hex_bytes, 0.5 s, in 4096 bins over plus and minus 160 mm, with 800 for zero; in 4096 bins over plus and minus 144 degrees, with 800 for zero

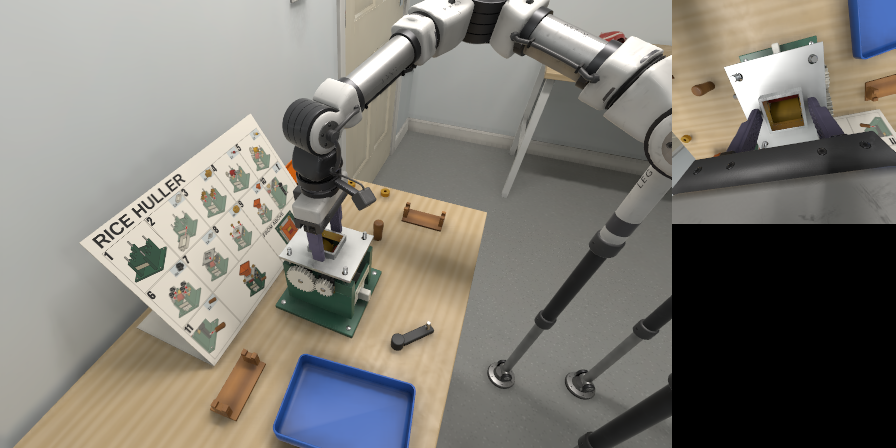R -26 458 433, 5 100 -2, -41 1 -91, 65. Base. Camera 614, -2 69 72, 100 2 0

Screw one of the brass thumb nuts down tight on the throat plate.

81F6C067B8037F978469D800800800
